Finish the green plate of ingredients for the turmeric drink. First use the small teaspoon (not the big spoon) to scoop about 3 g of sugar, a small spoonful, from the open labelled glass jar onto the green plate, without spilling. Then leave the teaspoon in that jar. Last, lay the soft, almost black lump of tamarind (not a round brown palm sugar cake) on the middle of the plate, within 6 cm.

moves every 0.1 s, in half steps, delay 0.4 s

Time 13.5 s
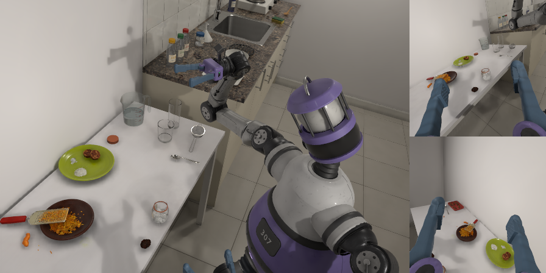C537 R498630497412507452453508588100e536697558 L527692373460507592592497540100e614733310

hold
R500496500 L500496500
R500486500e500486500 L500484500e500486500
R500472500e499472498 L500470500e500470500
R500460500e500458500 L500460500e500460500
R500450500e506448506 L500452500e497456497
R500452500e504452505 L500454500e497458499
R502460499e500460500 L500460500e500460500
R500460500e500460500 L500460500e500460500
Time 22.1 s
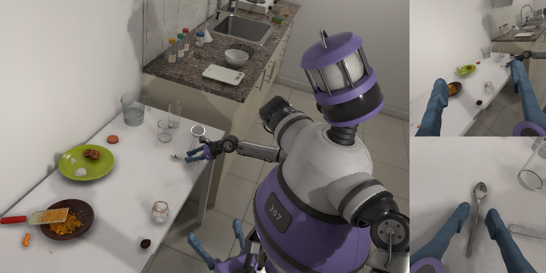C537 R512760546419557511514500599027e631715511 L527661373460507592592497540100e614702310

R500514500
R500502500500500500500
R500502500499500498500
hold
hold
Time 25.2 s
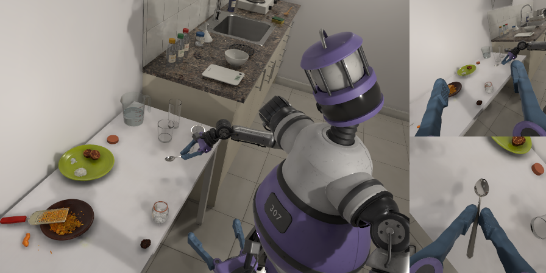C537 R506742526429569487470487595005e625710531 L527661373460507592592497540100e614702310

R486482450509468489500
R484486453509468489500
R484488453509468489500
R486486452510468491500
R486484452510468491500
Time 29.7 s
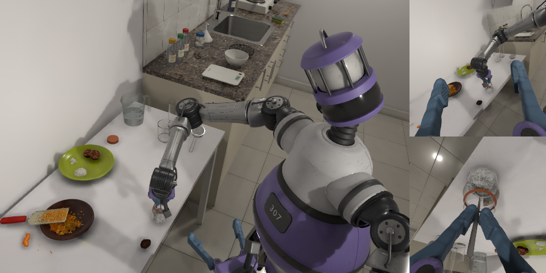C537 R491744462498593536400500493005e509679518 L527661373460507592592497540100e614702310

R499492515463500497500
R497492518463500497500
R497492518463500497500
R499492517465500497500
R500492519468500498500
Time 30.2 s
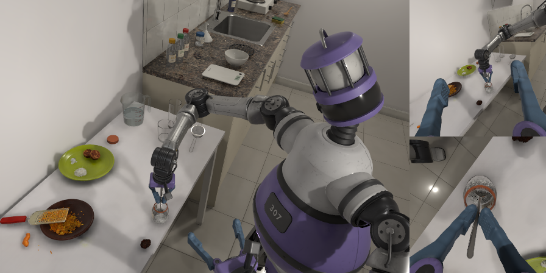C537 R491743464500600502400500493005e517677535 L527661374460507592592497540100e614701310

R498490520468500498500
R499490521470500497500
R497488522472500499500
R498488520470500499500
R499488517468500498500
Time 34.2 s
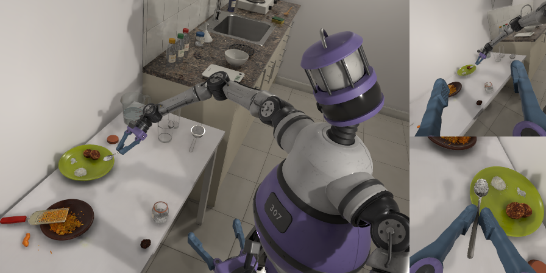C537 R438744527444561444429499570005e538669559 L527661373460507592592497540100e614701310

R490516509505500496500
R495506504
hold
hold
hold
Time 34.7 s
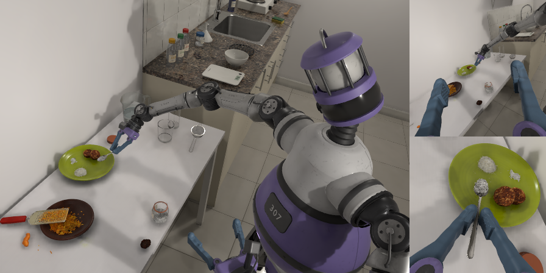C537 R430752534447569450431500572005e529676550 L527661374460507592592497540100e614701310

hold
hold
R500500500506498500500
R497498499515496501500
R495496497525494500500
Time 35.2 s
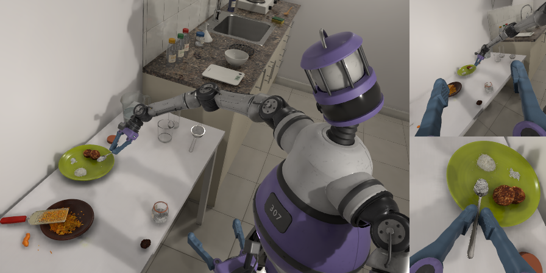C537 R430753534447569451431499572005e529677549 L527661373460507592592497540100e614701310

R497496497532492500500
R494496496532492502500
R495496497533492504500
R496496495532490502500
R494494496532490502500
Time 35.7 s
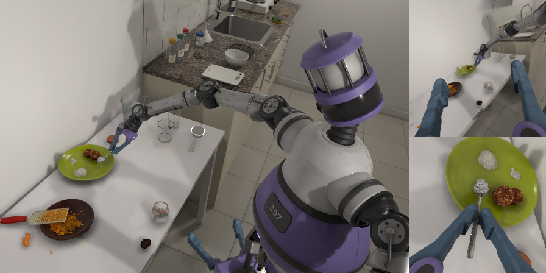C537 R429752534449576459428489569005e528674550 L527661374460507592592497540100e614701310

R494494496532488502500
R496492493532486500500
R496492493532486500500
R494492494532486500500
R494490494530484501500
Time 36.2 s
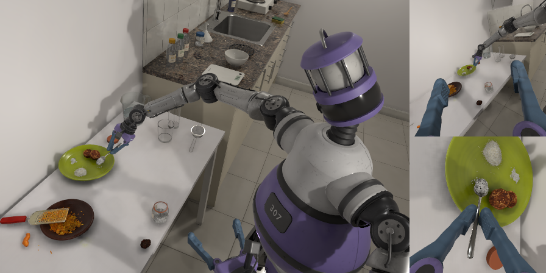C537 R428751533449584480423467555005e527668550 L527661374460507592592497540100e614701310

R496490493529484499500
R494492494529482499500
R493490492529480499500
R493490492528480497500
R493492492528480497500
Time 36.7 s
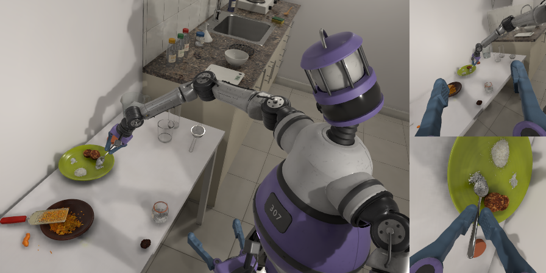C537 R426749531450587499417453531005e524665548 L527661373460507592592497540100e614701310

R493492492527480498500
R493492492526482496500
R495492491522484497500
R496494495515488499500
R499498498506494500500
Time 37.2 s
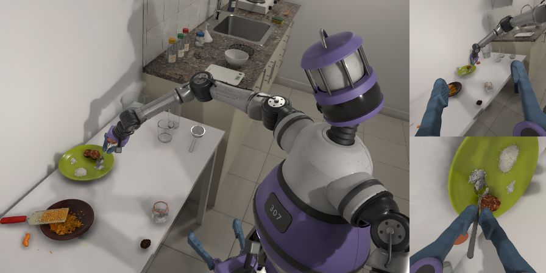C537 R424746529451586513413450501005e520664545 L527661373460507592592497540100e614701310

hold
R500500500
hold
hold
hold
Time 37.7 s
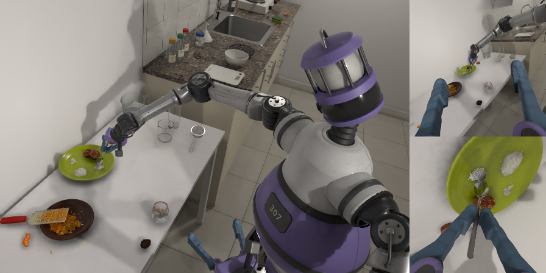C537 R423745528451585520413453485005e518663542 L527661373460507592592497540100e614701310

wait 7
R506492494499502498500
R515480487495506497500
R527466481490512495500e507476515
R537454473487516494500e513472521
R550448460484518490500
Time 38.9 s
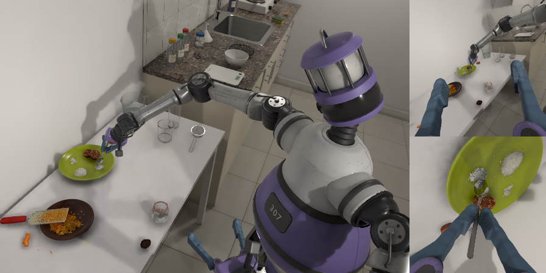C537 R423745528451585520413453485005e518663542 L527661373460507592592497540100e614701310

R559450455484520489500
R565456449484522489500
R570470445482522489500
R575480440482522491500
R579488438484522490500
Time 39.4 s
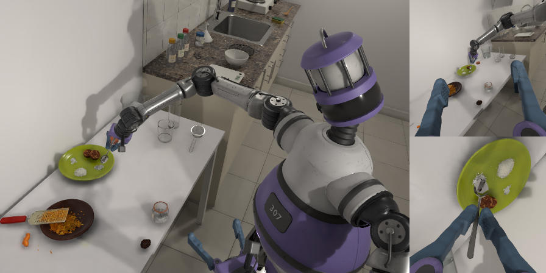C537 R432735521457589517410457500005e522658547 L527661373460507592592497540100e614702310

R579492438484520489500
R579494438482520489500
R581492438482520491500
R581492438484520490500
R579492438484520489500
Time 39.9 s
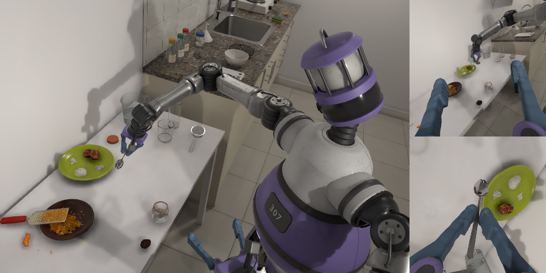C537 R452727506468594510409466525005e527655553 L527661374460507592592497540100e614701310

R578490436482520489500
R579490438482520489500e497494499
R579492438484520490500
R570498443485518492500
R562504450487516492500
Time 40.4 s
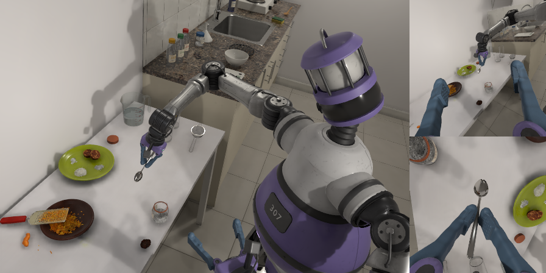C537 R474724488477597500414480546005e529655555 L527661373460507592592497540100e614701310

R544510462489512493500
R529516474492506496500
R513516487
R503514495497502499500
hold
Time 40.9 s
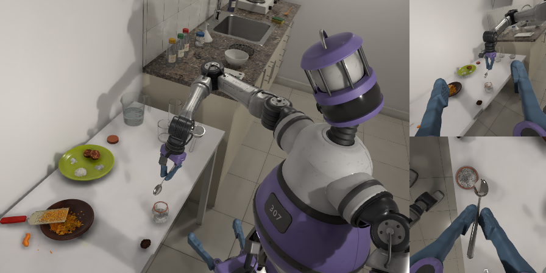C537 R494723472484598489423494563005e528655553 L527661373460507592592497540100e614702310

R500502500500500500500
hold
hold
R497506499505500496500
R494514494511500490500
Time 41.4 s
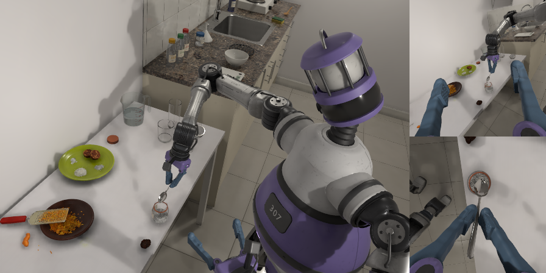C537 R498727469486598486425499566005e526657552 L527661374460507592592497540100e614702310

R491522490517500486500
R490526489520500483500
R489528487522500482500
R489530487522500482500
R489536487518500486500e465512446
R489538487513500489500e470508449
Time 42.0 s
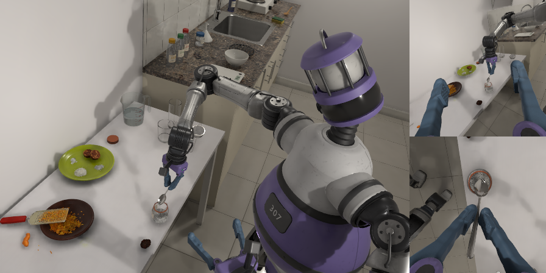C537 R497729468492600494425498566005e521658547 L527661373460507592592497540100e614702310

R490534489510500491500e478510459
R492526490506500494500e486512469
R493518492e494512483
R496512495500500500514e497508491
R497506499500500500500
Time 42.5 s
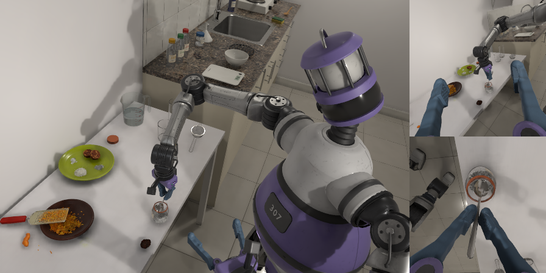C537 R494739464508599512425498566005e510661531 L527661374460507592592497540100e614701310

hold
hold
hold
hold
hold
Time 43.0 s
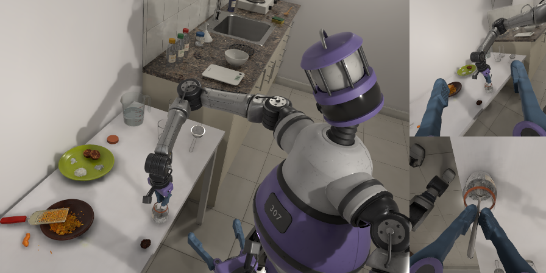C537 R492744462511598515425498566010e508664526 L527661373460507592592497540100e614702310

hold
hold
hold
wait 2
R500492500500500500505
R500480500500500500511
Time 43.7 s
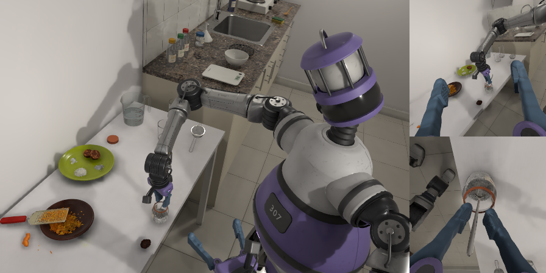C537 R492743462511598515425498566020e508664526 L527661373460507592592497540100e614702310

R502464499
R501454497500500500503
R498450494499502504500
R499452492498506507504
R497464484496512512500
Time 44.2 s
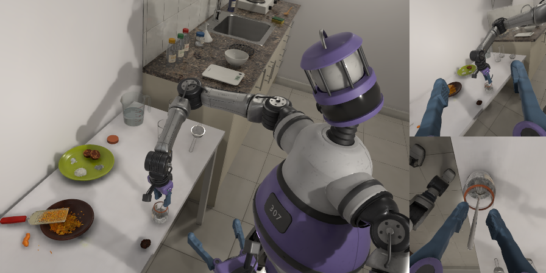C537 R492740462511598515425498566031e508663527 L527661374460507592592497540100e614702310

R497478478494518519504
R498490473492520521500
R496494470491522524503
R496498468492524526500
R496498470492522526504
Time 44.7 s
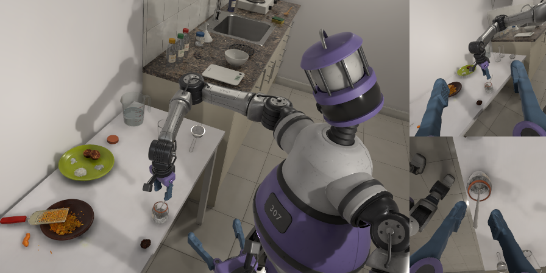C537 R492728459504599512430494571042e509658529 L527661374460507592592497540100e614702310

R494498470490522527500
R494498470490524527504
R496500470492524526500
R497502472492522526503e489506472
R495506472492522526500e488508464
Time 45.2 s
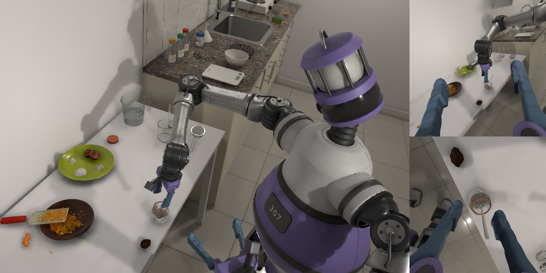C537 R491727451481598505449486585049e508659527 L527661373460507592592497540100e614702310

R495512472492524526503
R497518472492524526500
R497522472492522526504
R495524472492522526500
R495524472490522527503
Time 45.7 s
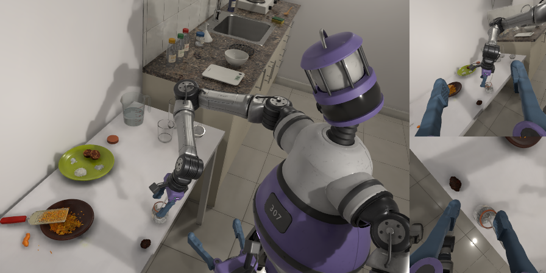C537 R490728443458591504474483595059e505661520 L527661374460507592592497540100e614701310

R497522472490524527500
R499522471492524526500e496522436
R498526473492522526500e496510432
R494526475491520524500e499508433
R494534481494516519500e501508441
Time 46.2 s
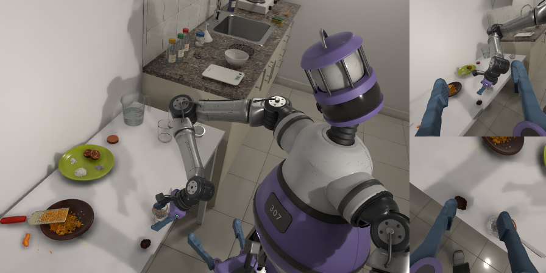C537 R488734435438578508499489599066e503670507 L527661374460507592592497540100e614701310

R489540487496512514503e505508450
R487544494497508509503e504504461
R487544498497504505503e503500470
R490534501e501500485
R494522502e503506495
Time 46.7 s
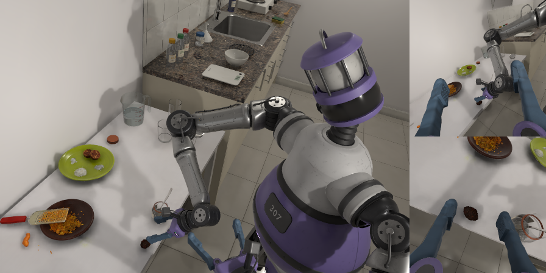C537 R487742428425564516519498598066e503674489 L527661373460507592592497540100e614702310

R498512501
hold
hold
hold
hold
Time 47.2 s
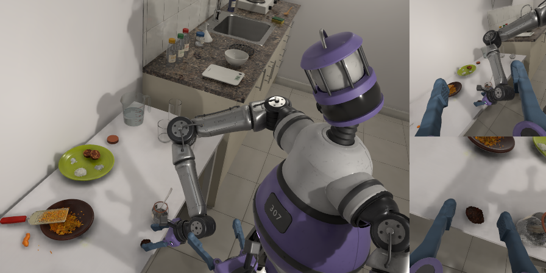C537 R484751428423561518522500597069e504675482 L527661373460507592592497540100e614701310

hold
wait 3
R494508502
R487516504500500500495
R481526506
R478534505500500500489
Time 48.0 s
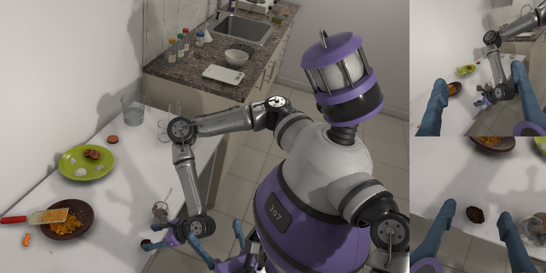C537 R484752428423561518522500597069e504676482 L527661373460507592592497540100e614702310

R484532503
R491526503
R494520502
R498514501
hold
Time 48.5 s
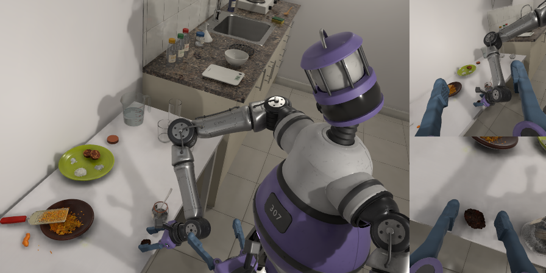C537 R480757429423561518523500597057e504678482 L527661374460507592592497540100e614702310

R500502500
R500500500499500498467
hold
R500500500500500500500
hold
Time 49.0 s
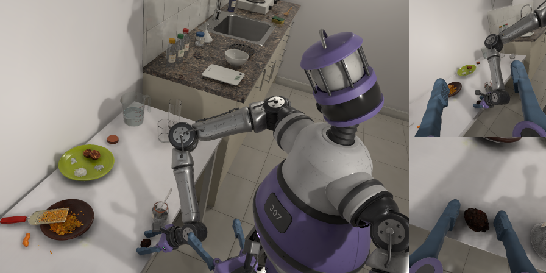C537 R479762429423561518523500597057e506681482 L527661373460507592592497540100e614701310

R500500500
R500500500500500500497
hold
hold
R500498500
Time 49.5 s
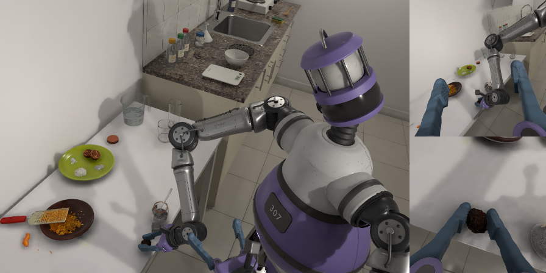C537 R479762429423561518523500597024e505681482 L527661373460507592592497540100e614701310

R500490500
R500478500
R500466500
R500458500
R500464500
R498474501
